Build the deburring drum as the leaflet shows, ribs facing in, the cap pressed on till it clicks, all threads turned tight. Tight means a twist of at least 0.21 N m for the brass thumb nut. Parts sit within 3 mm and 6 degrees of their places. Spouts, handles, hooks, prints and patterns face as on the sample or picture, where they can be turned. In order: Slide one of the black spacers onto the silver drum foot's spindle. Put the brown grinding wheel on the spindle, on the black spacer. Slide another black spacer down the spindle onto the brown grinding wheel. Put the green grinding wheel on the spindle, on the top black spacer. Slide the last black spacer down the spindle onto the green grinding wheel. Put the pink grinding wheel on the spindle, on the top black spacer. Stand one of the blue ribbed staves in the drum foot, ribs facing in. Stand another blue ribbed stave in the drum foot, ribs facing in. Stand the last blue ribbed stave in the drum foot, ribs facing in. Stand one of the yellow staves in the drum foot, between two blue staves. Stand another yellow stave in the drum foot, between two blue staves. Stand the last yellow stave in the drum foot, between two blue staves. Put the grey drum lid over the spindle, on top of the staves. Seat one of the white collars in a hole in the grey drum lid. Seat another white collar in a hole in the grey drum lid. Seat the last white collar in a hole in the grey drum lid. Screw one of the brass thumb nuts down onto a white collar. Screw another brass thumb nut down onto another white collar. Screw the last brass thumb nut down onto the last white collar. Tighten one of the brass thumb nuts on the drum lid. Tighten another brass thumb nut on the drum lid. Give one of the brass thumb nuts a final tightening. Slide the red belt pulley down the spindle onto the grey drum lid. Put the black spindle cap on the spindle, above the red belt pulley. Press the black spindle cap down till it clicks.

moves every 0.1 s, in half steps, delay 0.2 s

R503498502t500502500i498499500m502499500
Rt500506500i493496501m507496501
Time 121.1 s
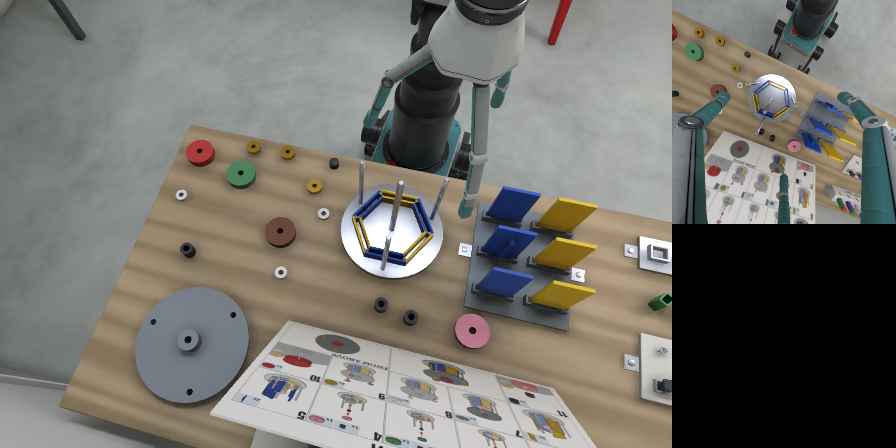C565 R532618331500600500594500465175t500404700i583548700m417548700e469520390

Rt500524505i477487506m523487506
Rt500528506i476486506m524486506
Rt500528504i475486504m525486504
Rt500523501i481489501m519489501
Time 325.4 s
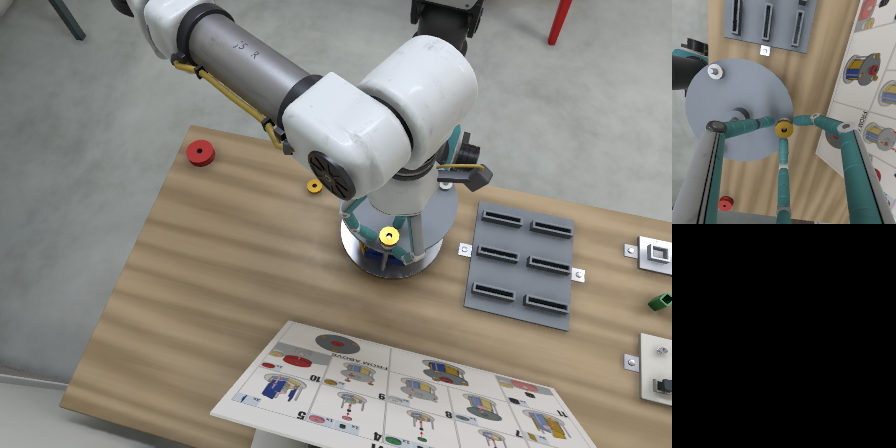C565 R516647312500600500452500412032t500478700i520511700m480511700e448580368

R503498502500368500500
R503498502499404502500
R502498501499446502500
hold
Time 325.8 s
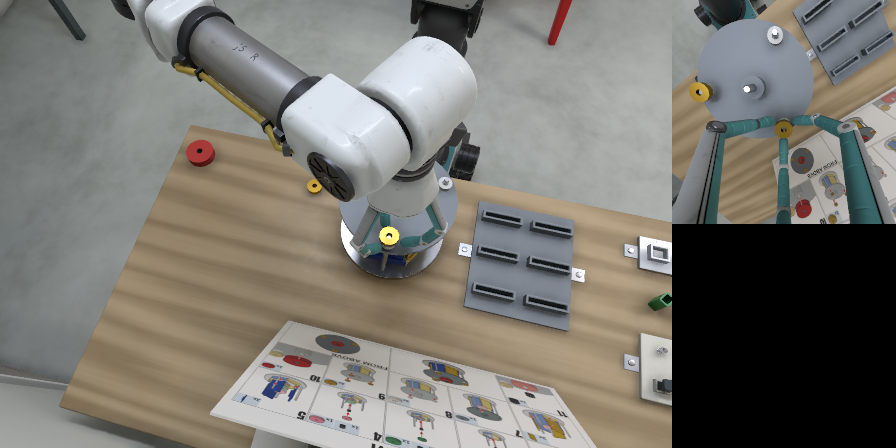C565 R516647312501600500527500404032t500478700i520511700m480511700e448581368

R502498501500494500500
hold
hold
hold
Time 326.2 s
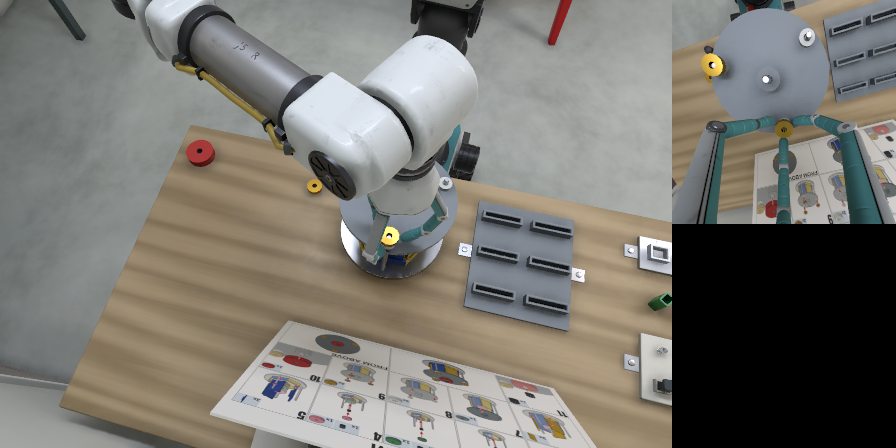C565 R516647312500600500549500413032t500478700i520511700m480511700e448581368

R503498502500504500500t500506500i495497500m505498500
R503498502500506500500
R503498502500512500500t500506500i495497500m505498500
R504498501500524500500t500502499i498499499m501499499
R504498501500562500500t500506498i493496498m506496498
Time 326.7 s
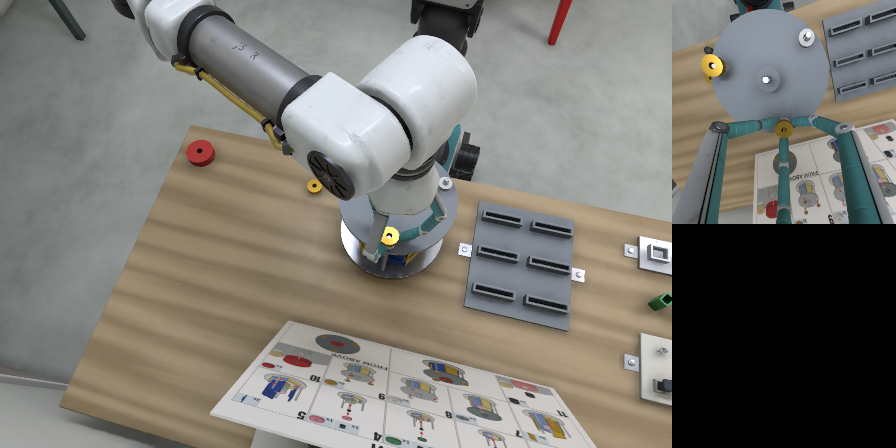C565 R516647312500600500548500412025t500482700i516509700m483510700e448581368

R504498501500600500500t500510496i488493495m511493495
R503498500500630500500t500513496i485492495m514491495
R503498500500642500500t500512496
R503498500500648500500i486492495
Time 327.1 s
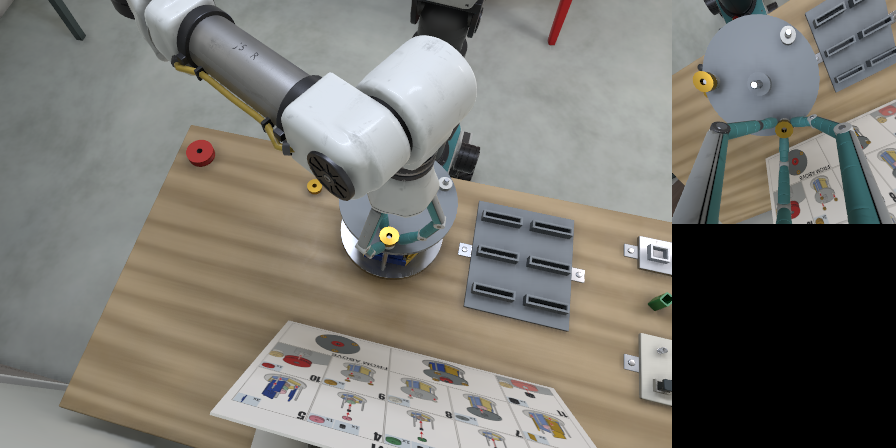C565 R516647312500600500523500403022t500483699i515508700m485509699e448581368

R503498500500650500500m513493496e499490502
R503498500500650500500
R503498500500650500500
R502498501500650500500
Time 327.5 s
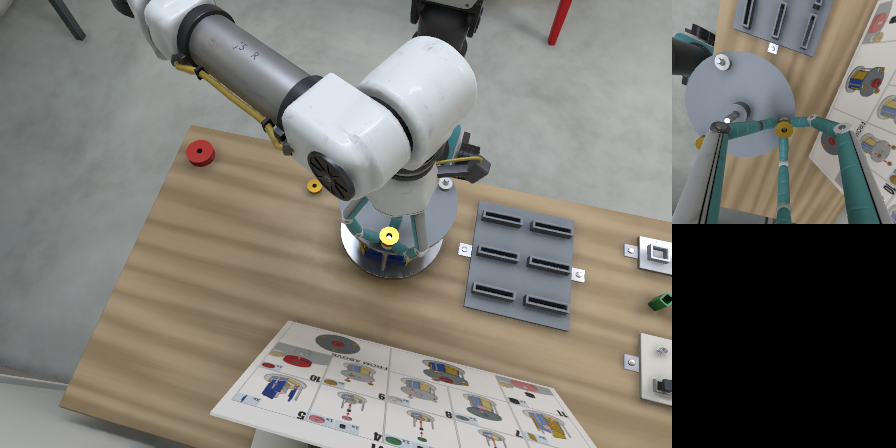C565 R516647312500600500446500416021t500483699i515508699m485508699e448580368

R502498501500650500500
R502498501500648500500
R502498501500648500500
R502498501500648500500
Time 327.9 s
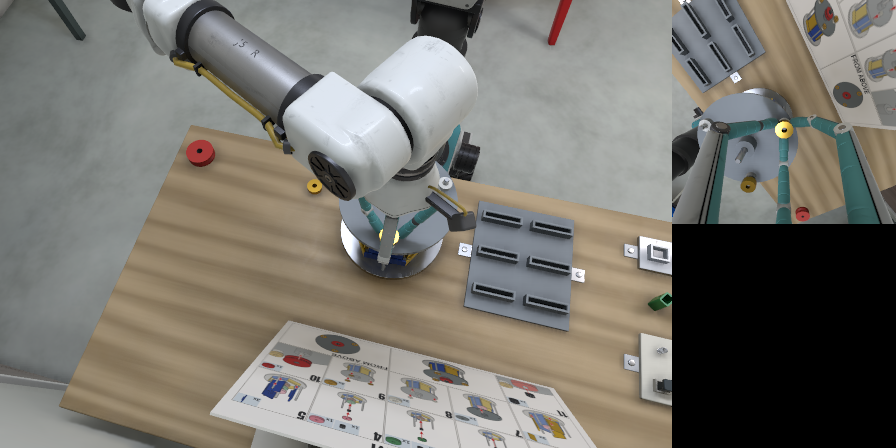C565 R516647312500600500401500484021t500483699i515508699m485508699e448579368

R502498501500650500500e498488503
R502498501500650500500
R502498501500650500500
R502498501502650501500
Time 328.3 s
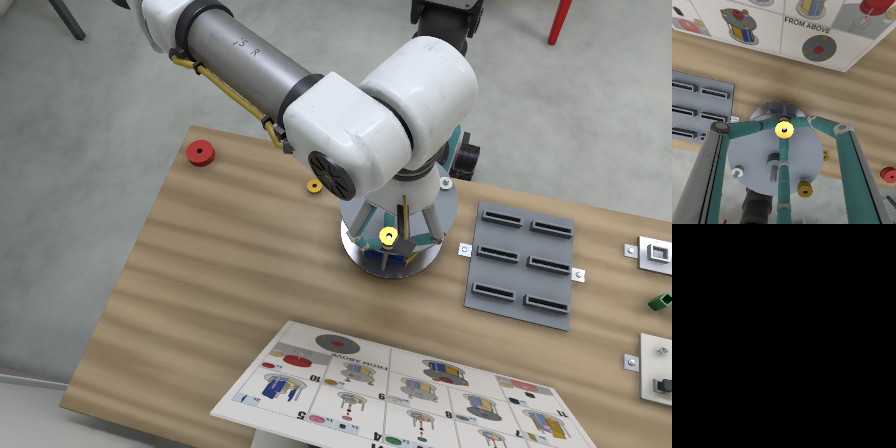C565 R516647312500600500421500561021t500483699i515508699m485509699e448578368

R502498501500650500500
R502498501500648500500
R503498502500648500500
R503498502500648500500
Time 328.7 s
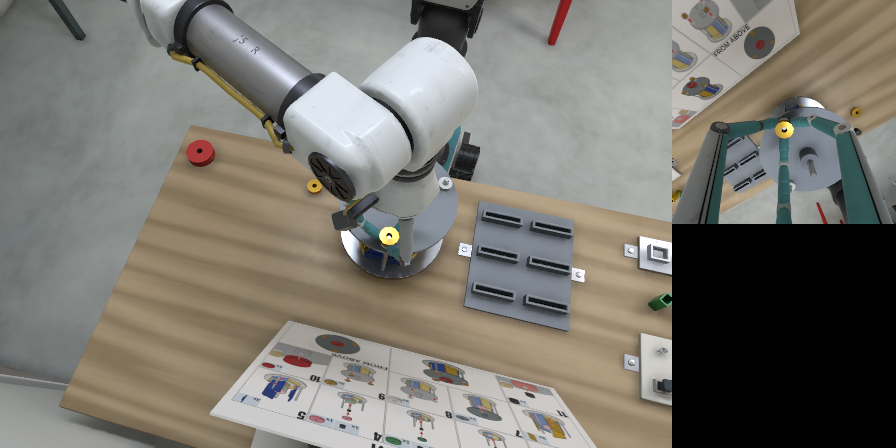C565 R516647312500600500492500600021t500483699i515508699m485509699e448576369

R503498502500650500500e500486503
R503498502500650500500
R503498502500650500500
R503498502500648500500
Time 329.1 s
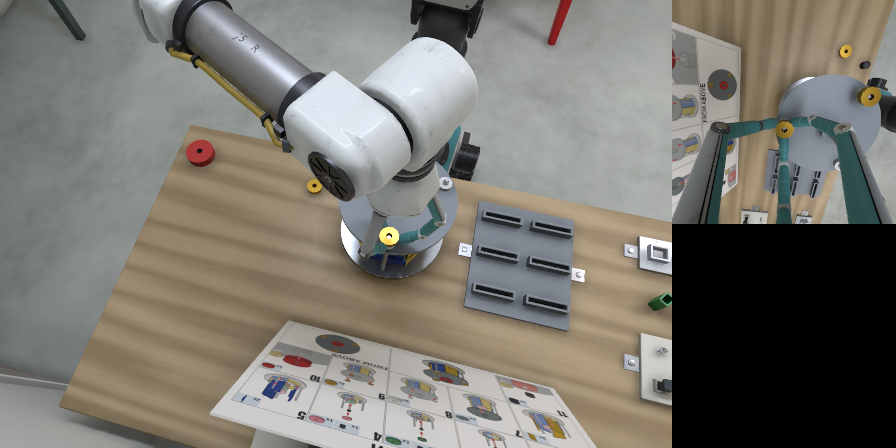C565 R516647312500600500568500573021t500483699i515508699m485509699e448574369

R503498502500648500500
R503498502500648500500
R503498502500642500500e504484501
R503498502500604500500
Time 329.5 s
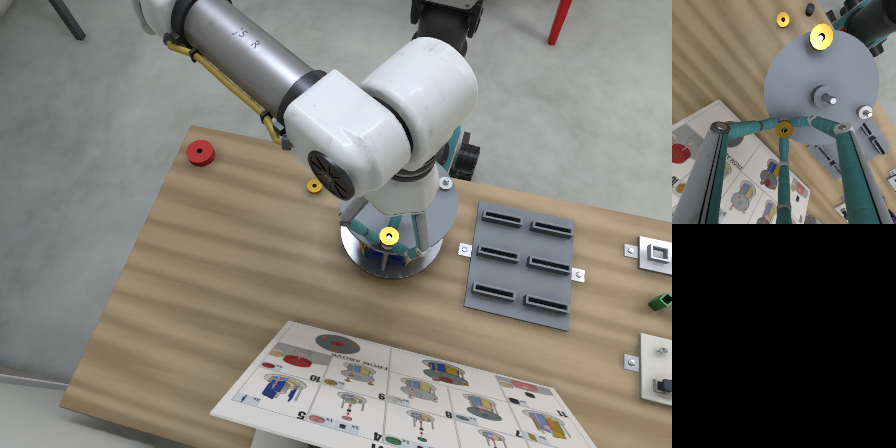C565 R516647312500600500600500500021t500483699i515508699m485509699e449572369

R504498501500560500500
hold
hold
hold
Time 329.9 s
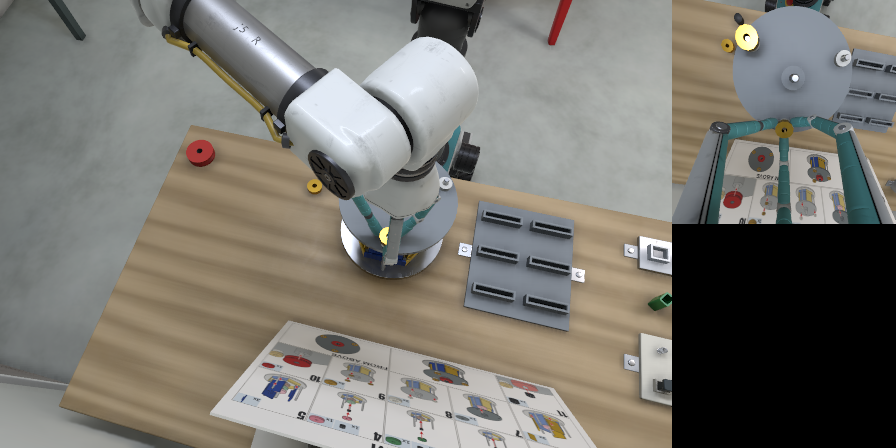C565 R516647312500600500580500440021t500483699i515508699m485508699e449569370

hold
R504498501500496500500t500505499i492496498m507496498
R504498501500484500500t500501500i500500501m500500501
R503498502500448500500t500499500i501500500m499501500
R503498502500410500500t500499500i501501500m499501500
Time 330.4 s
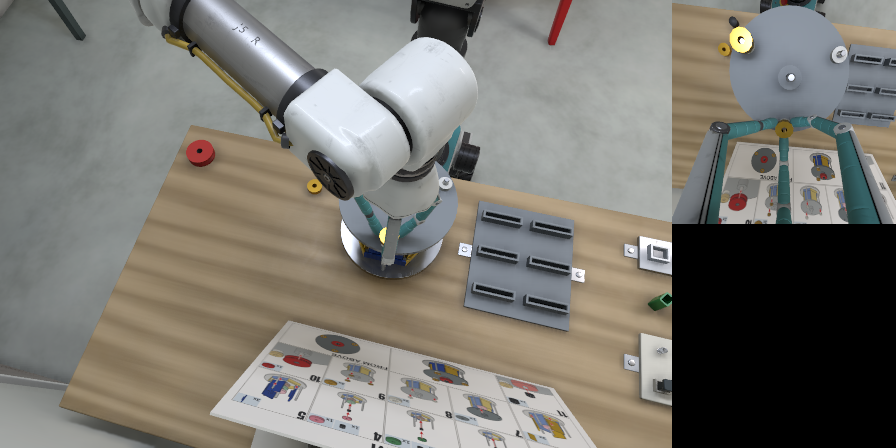C565 R516647312500600500578500438022t500483699i515508700m485508699e449569369

R502498501500380500500t500499499i502501499m499502499
R503498500500366500500t500498499i503501499m499502499
R503498500500362500500t500497500i503501500m498501500
R502498501500360500500t500498500
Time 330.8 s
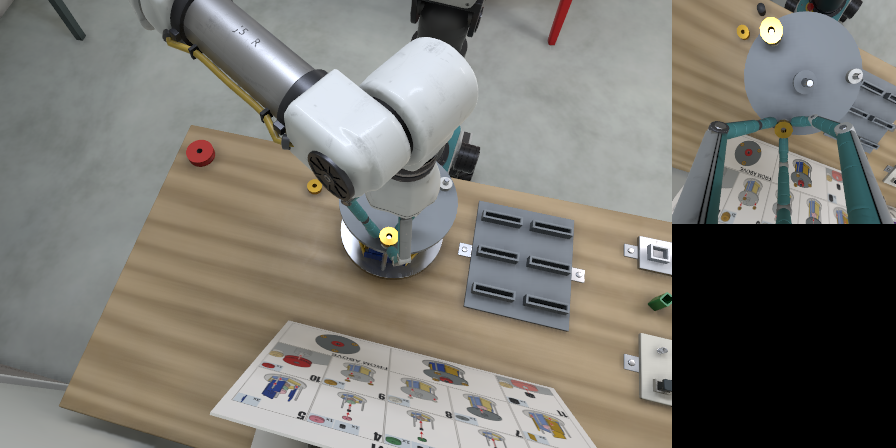C565 R516647312500600500596500473026t500480699i517510700m483510700e449571369

R502498501499360502500i501501500
R502498501499360502500m499501500
R503498502499360502500
R503498502500358500500
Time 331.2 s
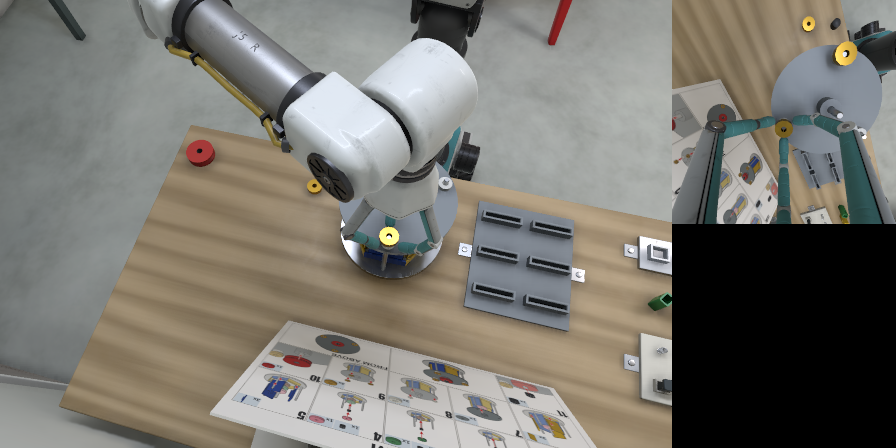C565 R516647312500600500588499547031t500478699i520511700m481511700e449573369

R503498502500358500500t500499501
R502498501500360500500e498508499
R503498500500360500500
R502498501500360500500
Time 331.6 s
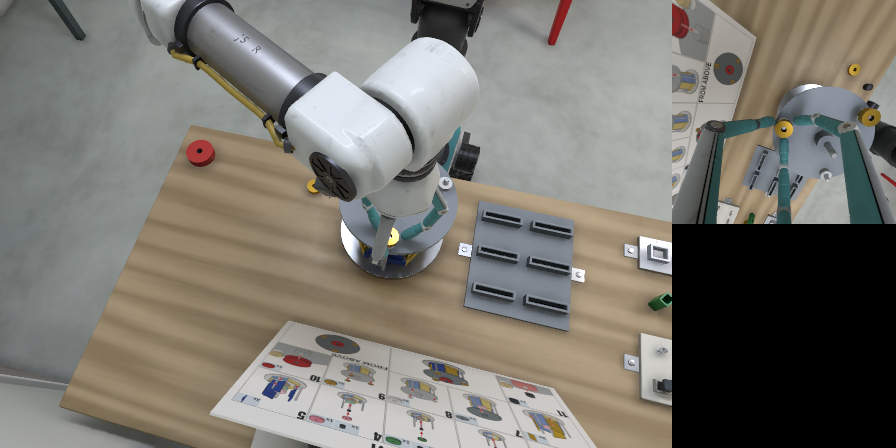C565 R516647312500600500529500596033t500477699i520511699m480511699e448575369

R502498501500360500500
R503498502500360500500
R503498502500360500500
R503498502500360500500
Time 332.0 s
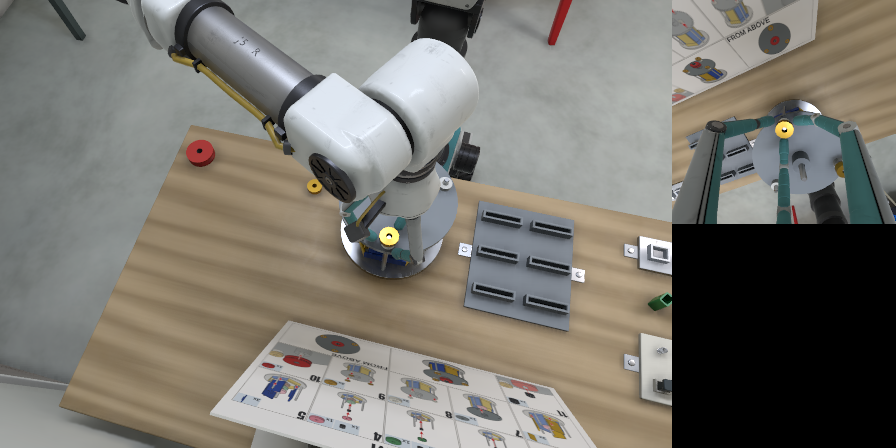C565 R516647312500600500453500588033t500477700i520511699m480512699e448577368

R502498501498360499500
R502498501498358499500
R502498501500358500500
R504498501500358500500e500504500
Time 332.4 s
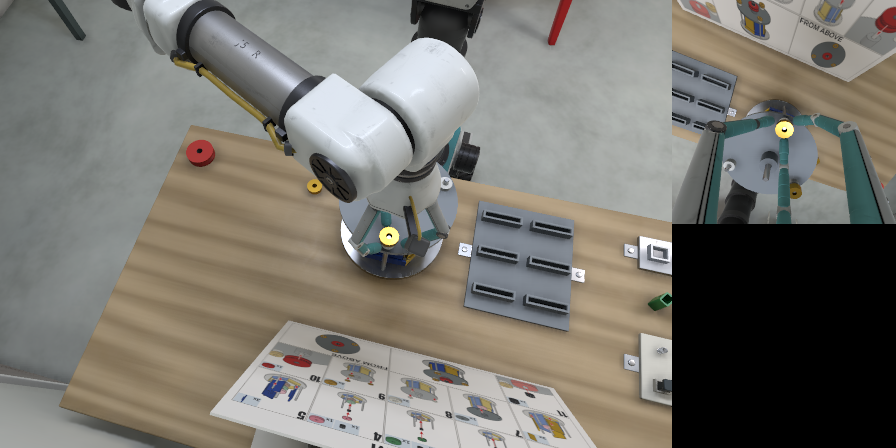C565 R516647312500600500405500530033t500477700i520511699m480512699e448578368

R504498501500360500500
R503498502500360500500
R502498501500360500500
R502498501499360502500
